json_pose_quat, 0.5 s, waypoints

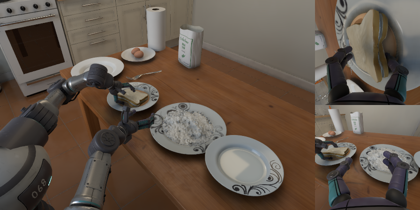R 333 226 138, 37 91 -16, 93 -37 5, 55, tips 0 -33 96, 8 32 97, -8 33 97. L 227 441 51, 43 45 -78, -54 -57 -62, 54, tips 0 34 96, 8 -31 97, -8 -32 97. Camera 451 -275 559, -11 79 -60, 99 13 -2
{"right": {"position": [0.333, 0.226, 0.138], "rotation": [0.347, -0.622, -0.441, -0.547], "gripper": 0.055, "thumb": [0.000, -0.033, 0.096], "index": [0.008, 0.032, 0.097], "middle": [-0.008, 0.033, 0.097]}, "left": {"position": [0.227, 0.441, 0.051], "rotation": [0.305, -0.877, 0.351, -0.123], "gripper": 0.054, "thumb": [0.000, 0.034, 0.096], "index": [0.008, -0.031, 0.097], "middle": [-0.008, -0.032, 0.097]}}

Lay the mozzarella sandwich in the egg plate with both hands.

{"right": {"position": [0.333, 0.225, 0.138], "rotation": [0.346, -0.625, -0.437, -0.547], "thumb": [0.000, -0.034, 0.096], "index": [0.008, 0.033, 0.097], "middle": [-0.008, 0.033, 0.096]}, "left": {"position": [0.210, 0.419, 0.091], "rotation": [0.304, -0.877, 0.351, -0.123], "gripper": 0.052, "thumb": [0.000, 0.031, 0.096], "index": [0.008, -0.032, 0.097]}}
